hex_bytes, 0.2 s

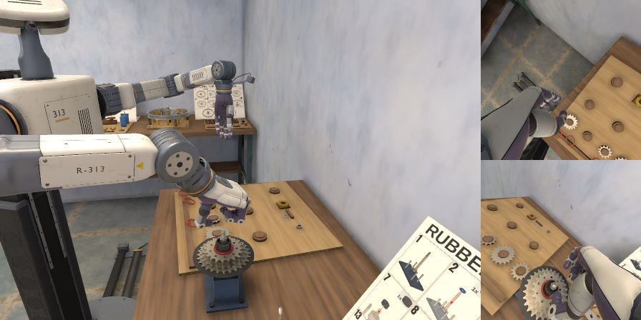R -37 344 514, -7 99 15, 88 -1 47, 29, tips 16 16 107, 16 78 108, 6 44 74, -10 41 65, -21 39 59. L -48 287 1049, -2 74 -68, -3 -68 -74, 31, tips 24 -57 117, 21 -103 125, 4 -103 125, -12 -104 122, -28 -102 103. Base. Camera 526, 0 36 93, 100 0 0

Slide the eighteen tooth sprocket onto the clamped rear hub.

800800800800800800B118008008007FC804812800800800800800800800800800800800800800800800ADD800800800800800800800800800800800800800800800800800800
